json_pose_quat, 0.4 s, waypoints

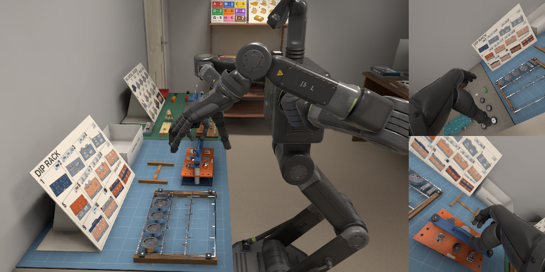R 345 -26 158, 1 1 -100, 100 2 1, 26, tips 15 26 124, 24 67 126, 6 67 125, -10 40 66, -21 39 59. L 304 473 371, 0 0 -100, -100 0 0, 96, tips 15 12 123, 21 -106 124, 4 -106 125, -13 -107 122, -28 -104 102. Base. Camera 274 1121 687, 3 -91 -42, -100 -4 0
{"right": {"position": [0.345, -0.026, 0.158], "rotation": [0.000, -0.701, -0.713, -0.005], "gripper": 0.026, "thumb": [0.015, 0.026, 0.124], "index": [0.024, 0.067, 0.126], "middle": [0.006, 0.067, 0.125], "ring": [-0.010, 0.040, 0.066], "little": [-0.021, 0.039, 0.059]}, "left": {"position": [0.304, 0.473, 0.371], "rotation": [0.001, -0.708, 0.707, -0.002], "gripper": 0.096, "thumb": [0.015, 0.012, 0.123], "index": [0.021, -0.106, 0.124], "middle": [0.004, -0.106, 0.125], "ring": [-0.013, -0.107, 0.122], "little": [-0.028, -0.104, 0.102]}, "base": [0.000, 0.000, 0.000]}

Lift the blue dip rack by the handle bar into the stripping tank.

{"right": {"position": [0.338, -0.029, 0.159], "rotation": [-0.001, -0.706, -0.709, -0.001], "middle": [0.006, 0.067, 0.126], "ring": [-0.010, 0.041, 0.067]}, "left": {"position": [0.304, 0.473, 0.370]}}
